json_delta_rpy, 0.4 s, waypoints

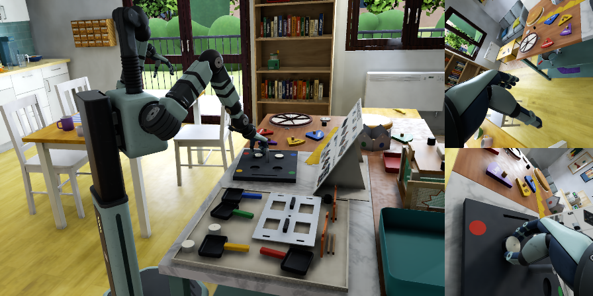R 538 -121 886, 0 0 -100, 100 -2 0, 32, tips 12 15 104, 20 59 105, 5 60 105, -9 36 47. L 346 424 1200, 0 0 -100, -100 0 0, 81, tips 13 10 103, 18 -89 104, 3 -89 105, -11 -90 102. Base. Camera -368 -1379 1518, 46 81 -36, 86 -51 -5

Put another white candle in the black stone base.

{"right": {"position": {"x": 0.0, "y": -0.2, "z": -0.1}, "grip": 0.45, "thumb": {"thumb_x": -0.2, "thumb_y": -3.4, "thumb_z": 0.1}, "index": {"index_x": 0.1, "index_y": 3.3, "index_z": 0.1}, "middle": {"middle_x": 0.2, "middle_y": 2.3, "middle_z": 0.2}, "ring": {"ring_x": 0.0, "ring_y": -0.9, "ring_z": 0.8}}, "left": {"position": {"x": 0.3, "y": -0.6, "z": 0.1}, "rotation": {"roll": 0.1, "pitch": -0.1, "yaw": 0.0}}, "base": {"forward": -0.1, "left": 0.0, "turn_left": 0.0}}
